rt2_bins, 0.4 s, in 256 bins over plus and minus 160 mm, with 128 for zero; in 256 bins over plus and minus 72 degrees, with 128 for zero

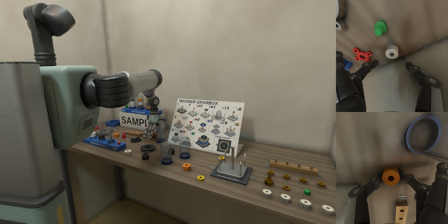R 680 -198 838, -4 0 -100, -97 26 4, 31, tips 0 -27 144, 23 97 134, 0 22 146, -23 98 133. L 729 394 889, 29 12 -95, -49 87 -4, 61, tips 0 40 145, 23 -102 129, 0 -39 146, -23 -101 130. Base. Camera -549 -564 1291, 95 21 -22, 21 -98 -3

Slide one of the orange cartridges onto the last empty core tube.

0 128 128 128 128 128 128 222 128 128 128 128 122 132 128 127 128 128 121 133 130 130 126 128 128 128 130 128 128 128 128 128 128 128 128 128 128 128 128 128 128 128
